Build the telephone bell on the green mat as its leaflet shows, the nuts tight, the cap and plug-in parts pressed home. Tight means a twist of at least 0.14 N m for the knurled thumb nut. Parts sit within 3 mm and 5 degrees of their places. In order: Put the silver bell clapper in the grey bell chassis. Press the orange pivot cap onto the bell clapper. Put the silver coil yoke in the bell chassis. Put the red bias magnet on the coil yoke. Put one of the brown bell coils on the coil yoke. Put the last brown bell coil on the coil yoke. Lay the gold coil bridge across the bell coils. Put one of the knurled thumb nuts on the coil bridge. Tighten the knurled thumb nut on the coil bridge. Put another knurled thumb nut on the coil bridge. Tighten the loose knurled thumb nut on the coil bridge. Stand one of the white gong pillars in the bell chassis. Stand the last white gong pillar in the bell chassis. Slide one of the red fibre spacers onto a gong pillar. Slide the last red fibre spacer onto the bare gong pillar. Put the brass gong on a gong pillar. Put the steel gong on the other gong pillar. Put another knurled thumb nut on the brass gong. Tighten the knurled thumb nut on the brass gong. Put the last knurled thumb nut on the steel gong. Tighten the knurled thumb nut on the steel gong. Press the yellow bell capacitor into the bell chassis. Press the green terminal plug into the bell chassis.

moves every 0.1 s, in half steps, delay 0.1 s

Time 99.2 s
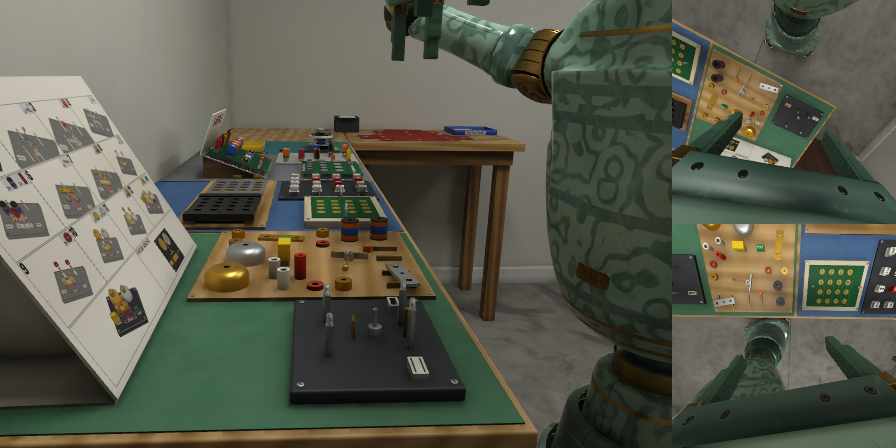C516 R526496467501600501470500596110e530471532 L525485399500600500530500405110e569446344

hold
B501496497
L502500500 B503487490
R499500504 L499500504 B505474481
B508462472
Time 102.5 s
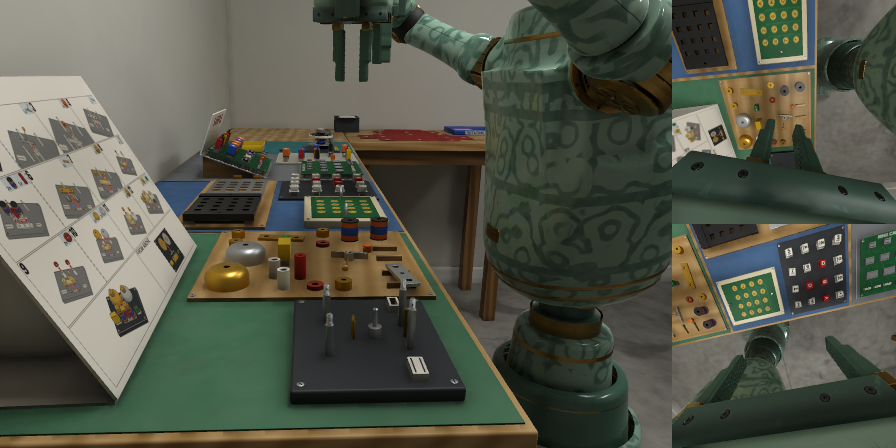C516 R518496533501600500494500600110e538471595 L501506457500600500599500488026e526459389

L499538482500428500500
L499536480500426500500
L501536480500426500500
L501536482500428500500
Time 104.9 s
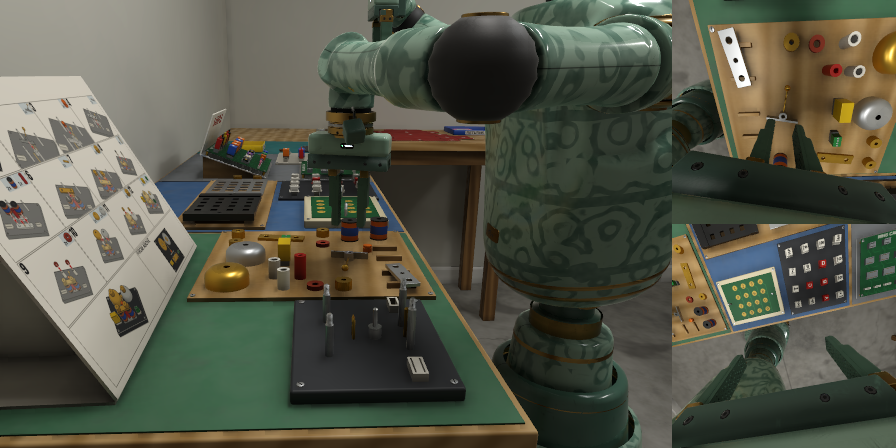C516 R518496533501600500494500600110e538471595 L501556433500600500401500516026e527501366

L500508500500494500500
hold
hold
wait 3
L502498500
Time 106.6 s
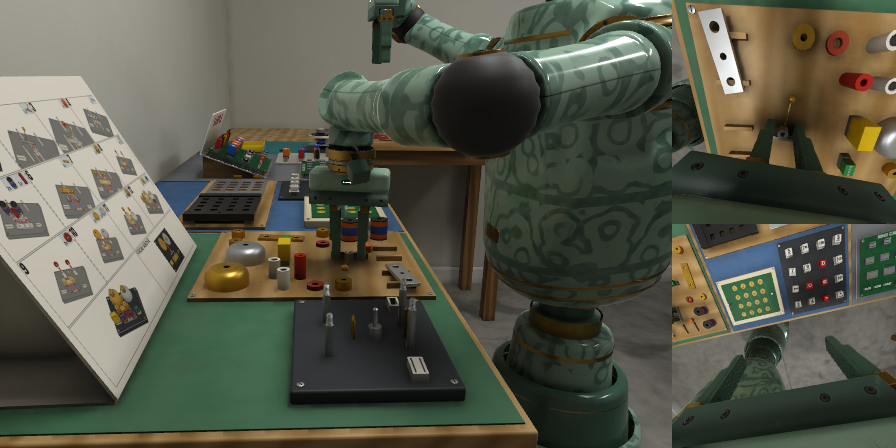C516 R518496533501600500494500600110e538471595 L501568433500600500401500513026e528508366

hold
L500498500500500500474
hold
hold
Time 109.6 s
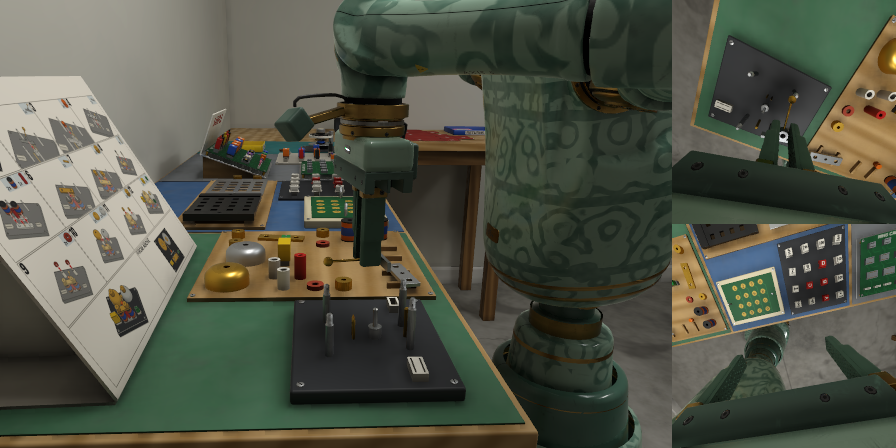C516 R518496533501600500494500600110e538471595 L505549375499600500480500598013e568494339

L501524467498520500500
L502528484500510500500
L501524496500504500500
L500514500
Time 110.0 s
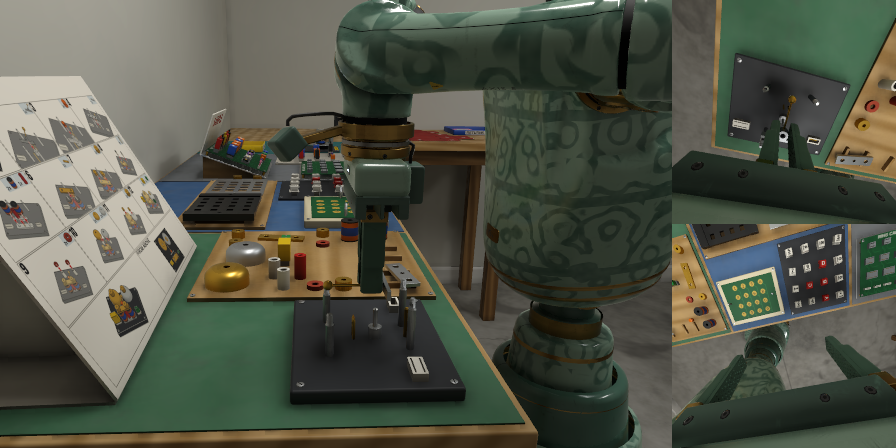C516 R518496533501600500494500600110e538471595 L505555370500600500492500600013e570496339

L500506500
hold
hold
hold
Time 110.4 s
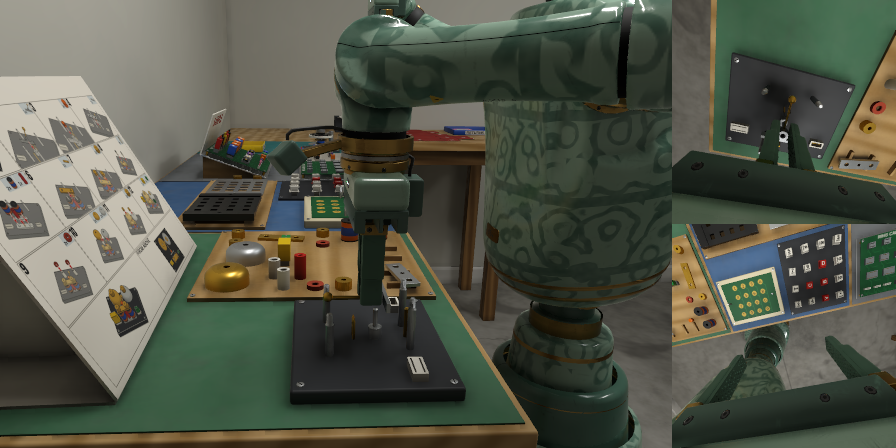C516 R518496533501600500494500600110e538471595 L505556369500600500493500600013e570496339

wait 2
L502502502
L502506502500502500500
L502508502
L500508502
L500508500
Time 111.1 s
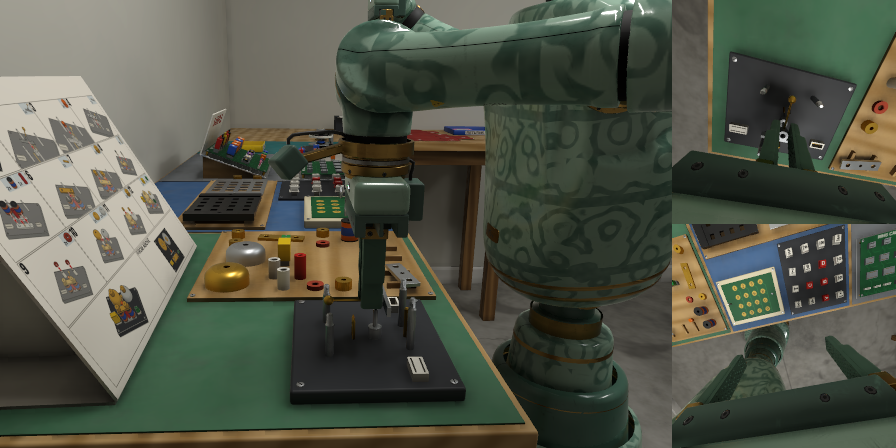C516 R518496533501600500494500600110e538471595 L505557370500600500493500600013e570496339

L500506500
L502504500
hold
hold
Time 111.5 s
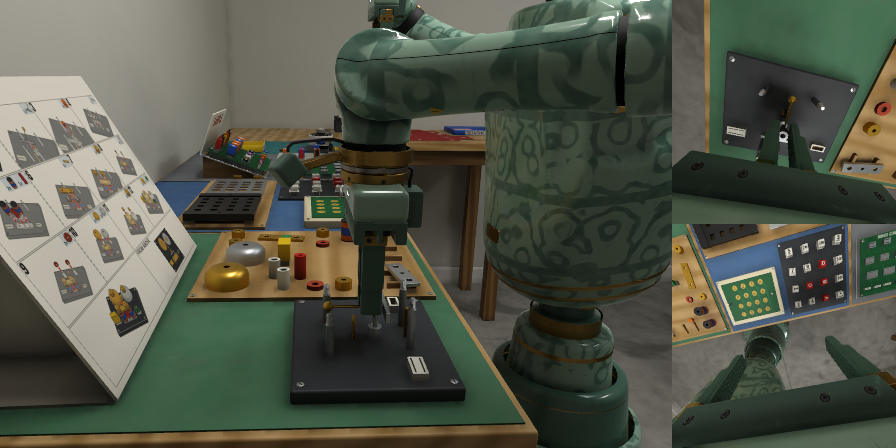C516 R518496533501600500494500600110e538471595 L505559370500600500493500600013e570496339

hold
L500504500
L500508500
L502512500e498494500
L502516500
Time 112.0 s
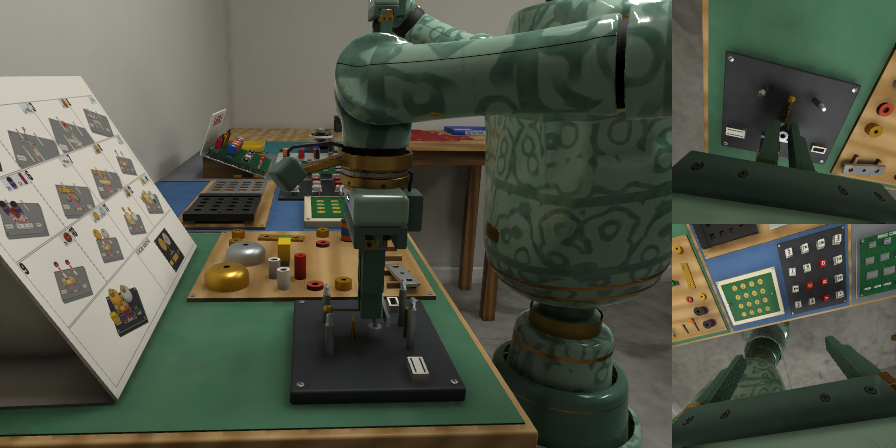C516 R518496533501600500494500600110e538471595 L505560370500600500493500600013e570496339

L500512500
L500508500
L502504502
hold
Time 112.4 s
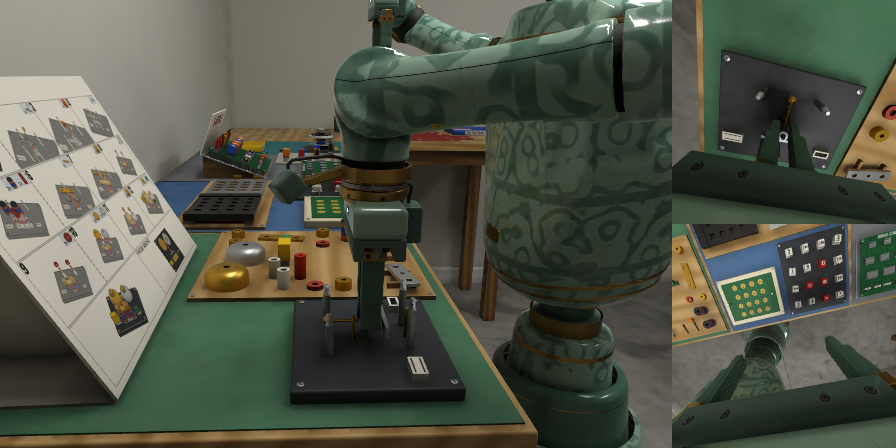C516 R518496533501600500494500600110e538471595 L505563370500600500493500600013e569496339

L502500500
hold
L500500500500500500510
L500500500500500500508
hold
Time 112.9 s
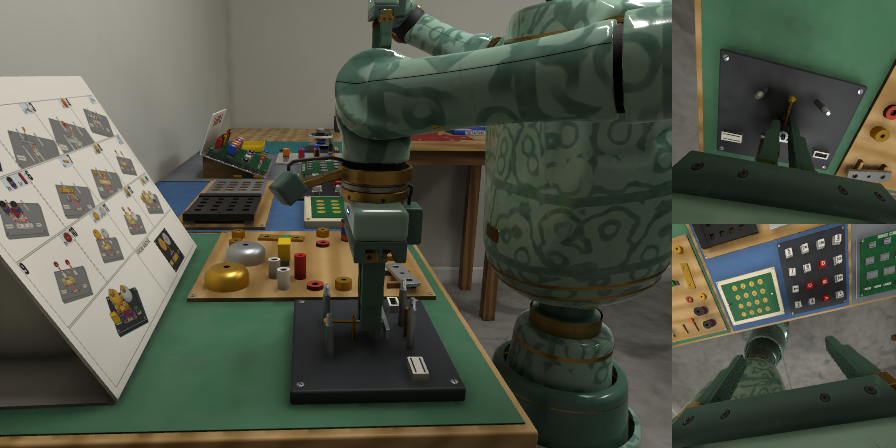C516 R518496533501600500494500600110e538471595 L505563370500600500493500600021e570496339

hold
L502496500
L502482500
L500464502
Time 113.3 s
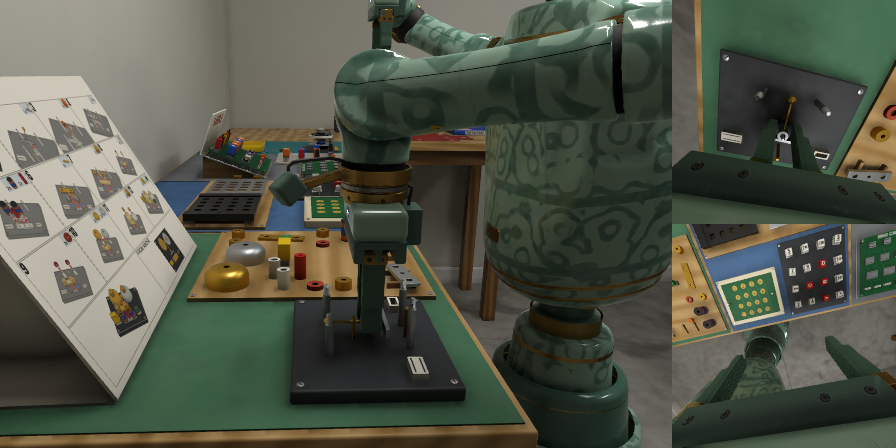C516 R518496533501600500494500600110e538471595 L505563370500600500493500600021e570496339

L499446510
L501438524500496500505
L504454554500492498500
L505476580500490498500
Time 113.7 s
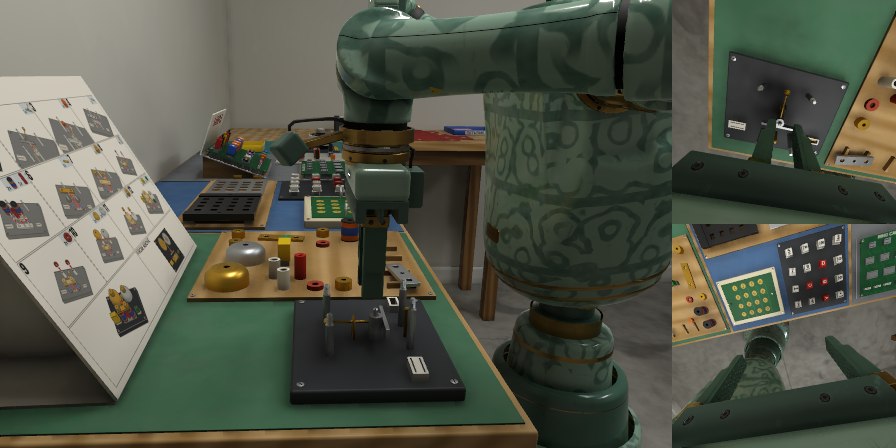C516 R518496533501600500494500600110e538471595 L505553372499600500492500600026e570494339

L506492598500488500500
L505498606500486500500
L505500608500484500500
L505500608502486500500
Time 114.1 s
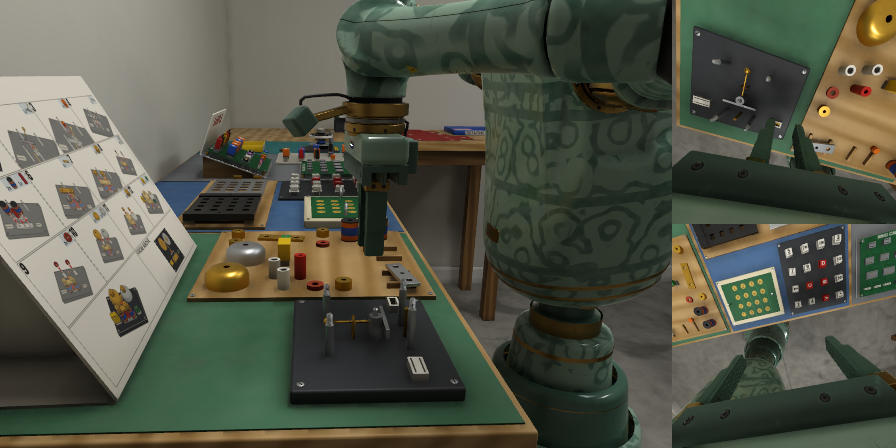C516 R518496533501600500494500600110e538471595 L506550392500600499483501599026e558492343

L508500610502486500500e425494543
L507500608502486500500
L505500608502486500500
L505504608502484500500
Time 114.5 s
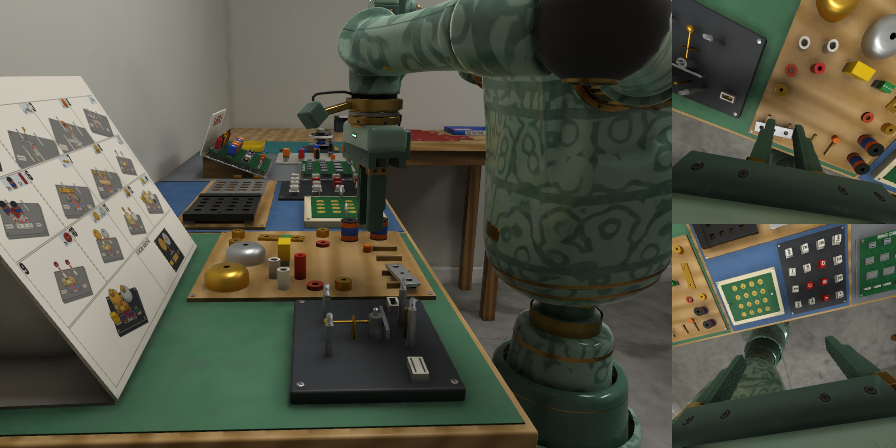C516 R518496533501600500494500600110e538470595 L508550418500600499471501596026e537492356

L505514606500484500500
L506526598500488502500
L504530572502492502500
L502530544502494500500
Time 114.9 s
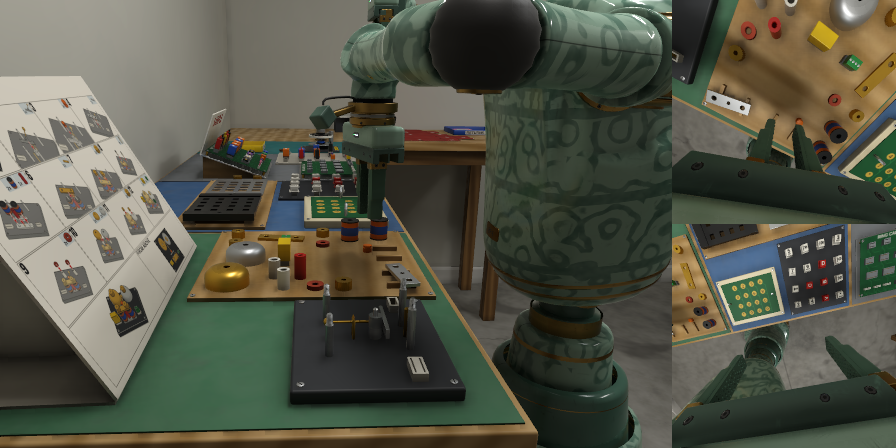C516 R518497533501600500494500600110e538470595 L509553440499600498462501592026e524496371

L501520520502496500500
L501510508
hold
L500500502
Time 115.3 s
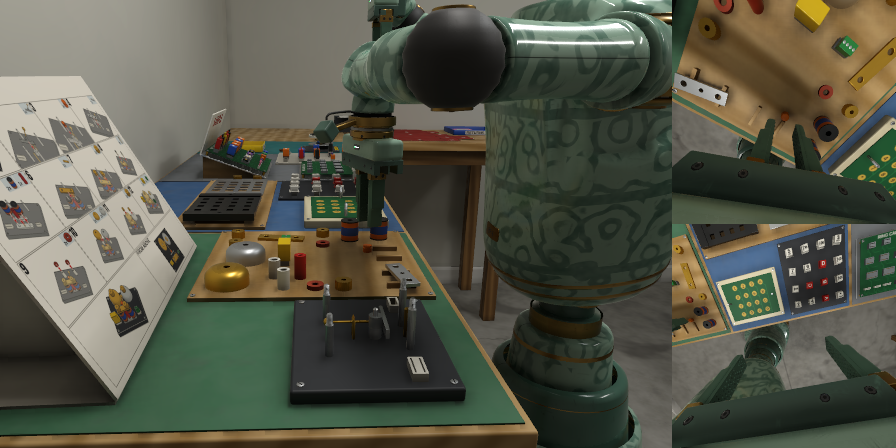C516 R518496533501600500494500600110e538470595 L509557444500600499459500591026e522498374

L500500500
hold
hold
hold
L500512500
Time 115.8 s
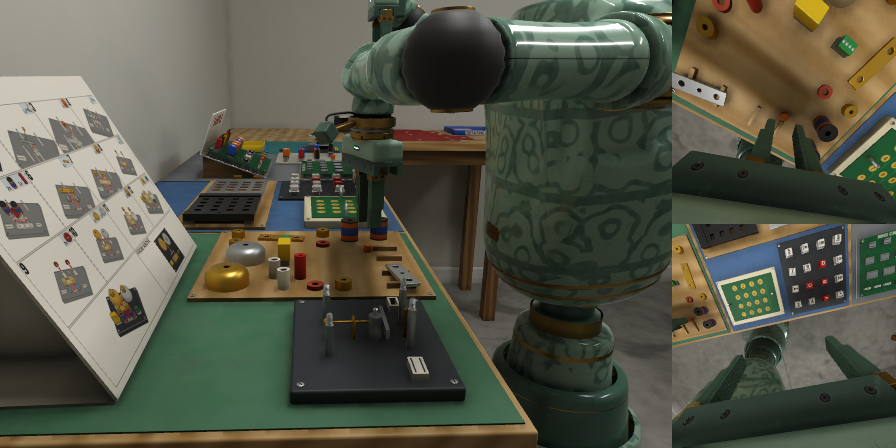C516 R518496533501600500494500600110e538470595 L509557444500600500460500591026e522498374

L500526500
L500538500
L500540500
L500532500
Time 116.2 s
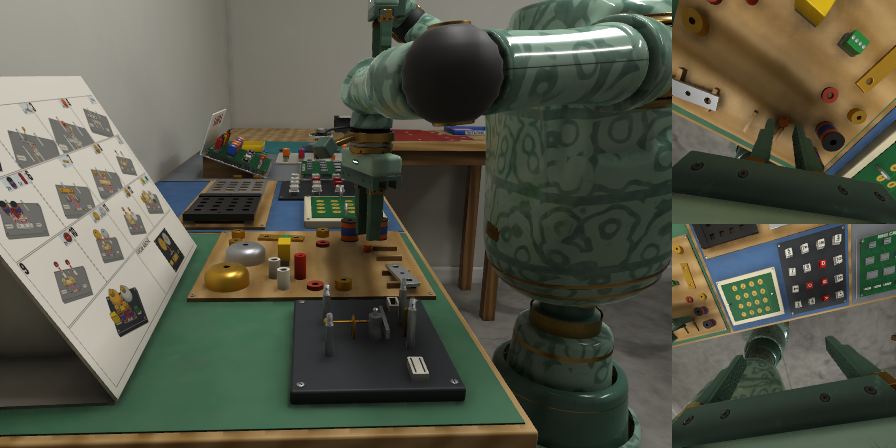C516 R518496533501600500494500600110e538470595 L509564444500600499459501591026e522501374

L500520500
hold
L502502500
L502500500500500500474
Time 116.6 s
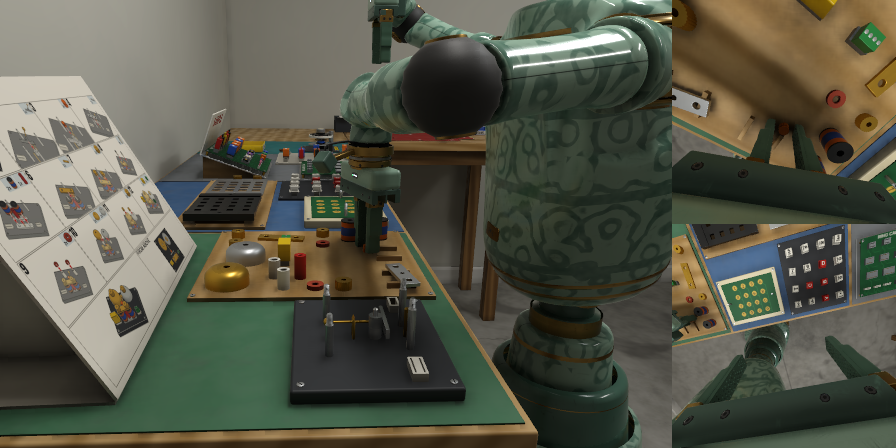C516 R518496533501600500494500600110e538470595 L509568444500600499460500591026e522504374

hold
L500498500
hold
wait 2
L502486498
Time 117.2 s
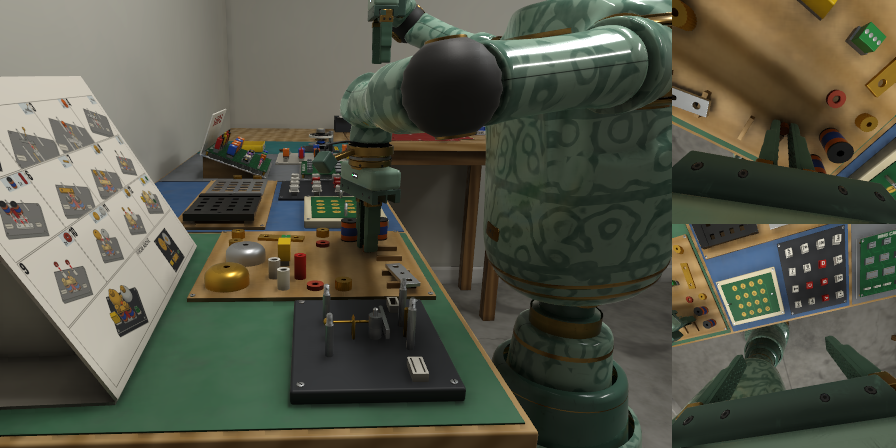C516 R518496533501600500494500600110e538470595 L509567444500600499460500591013e522504374

L501470492
L501452476
L500440456
L498438432
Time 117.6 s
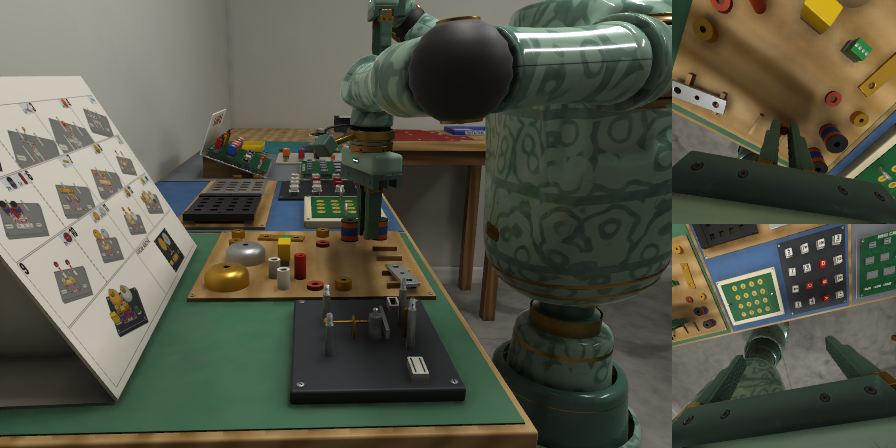C516 R518496533501600500494500600110e538470595 L508560441500600500460500591013e524501372

L500444415
L499462407
L499482405
L499494405
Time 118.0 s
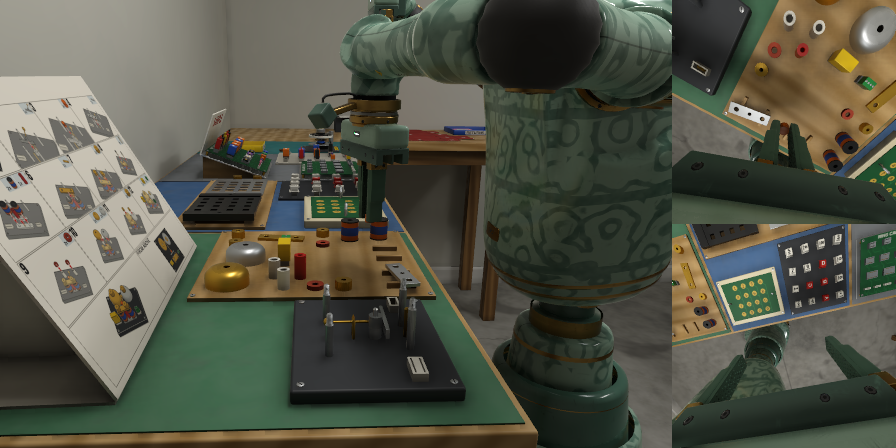C516 R518496533501600500494500600110e539470595 L508550422500600500460500591013e535493358

L499500405
L499500405
L499500407
L497500408
